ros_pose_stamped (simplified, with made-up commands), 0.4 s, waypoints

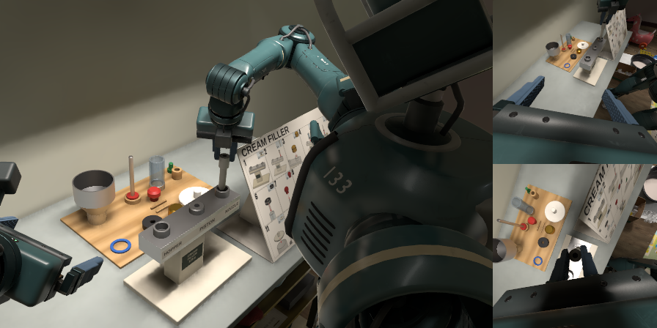R 298 -310 288, 1 -39 -92, -100 -4 0, 22. L 457 120 375, 1 -83 -56, -96 15 -24, 110. Base. Camera 209 496 761, 4 -85 -52, -99 -11 10
right_pose: {position: {x: 0.2983, y: -0.3101, z: 0.2877}, orientation: {x: 0.706, y: -0.680, z: 0.141, w: 0.138}}
right_gripper: {position: 0.0220}
left_pose: {position: {x: 0.4575, y: 0.1197, z: 0.3746}, orientation: {x: 0.532, y: -0.706, z: 0.378, w: 0.276}}
left_gripper: {position: 0.1100}
base: {forward: 0.0000, left: 0.0000, turn_left: 0.000}

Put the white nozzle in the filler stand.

right_pose: {position: {x: 0.2983, y: -0.3101, z: 0.2427}, orientation: {x: 0.705, y: -0.683, z: 0.142, w: 0.131}}
right_gripper: {position: 0.0195}
left_pose: {position: {x: 0.4575, y: 0.1196, z: 0.3746}, orientation: {x: 0.532, y: -0.706, z: 0.378, w: 0.276}}
base: {forward: -0.0006, left: -0.0001, turn_left: 0.000}
